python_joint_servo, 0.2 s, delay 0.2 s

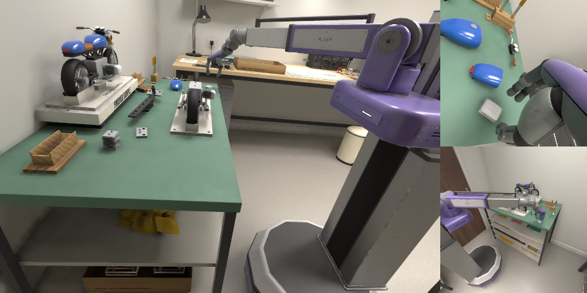R joints 58 85 220 20 -53 -34, 526 -636 944, 0 0 -100, 86 -52 0, 42, tips 15 19 122, 23 76 123, 7 76 123, -9 32 79, -18 32 70. Torso joints 703. Base. Camera 603 656 1201, -11 -87 -48, -99 7 11
arm.servo_j([1.007, 1.488, 0.220, 0.346, -0.924, -0.595])
arm.gripper.move(0.042)
arm.move_thumb(0.015, 0.019, 0.122)
arm.move_index(0.023, 0.076, 0.123)
arm.move_middle(0.007, 0.076, 0.123)
arm.move_ring(-0.009, 0.032, 0.079)
arm.move_little(-0.018, 0.032, 0.070)
torso.move(0.703)
base.move(0.000, 0.000, 0.000)

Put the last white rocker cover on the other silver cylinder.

arm.servo_j([1.022, 1.477, 0.231, 0.354, -0.916, -0.610])
arm.move_middle(0.007, 0.075, 0.123)
arm.move_ring(-0.009, 0.031, 0.078)
